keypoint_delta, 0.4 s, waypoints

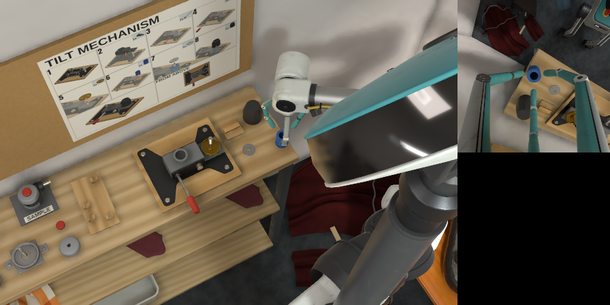R 150 1539 864, 0 100 0, -88 0 -47, 50, tips 0 -31 200, 27 16 200, -27 15 200. Base. Camera 1610, 0 89 46, 100 0 0

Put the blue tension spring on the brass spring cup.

R499527499504500502497500498t500500500i500500500m500500500 B500500500
